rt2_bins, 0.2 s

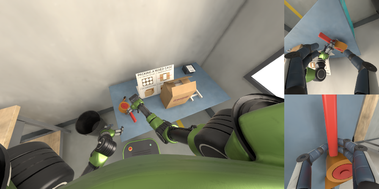R 450 46 47, -19 51 -84, -34 77 54, 16, tips 0 -14 143, 12 19 146, -12 18 146. L 285 152 221, 46 -32 -83, 48 87 -8, 65, tips 0 42 146, 12 -40 146, -12 -41 147. Base. Camera 99 -10 959, 51 -9 -86, -17 -99 0

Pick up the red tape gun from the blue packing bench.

0 130 122 129 162 138 132 252 128 128 128 128 128 128 128 128 128 128 128 128 128 128 128 122 128 128 128 128 128 128 128 128 128 128 128 128
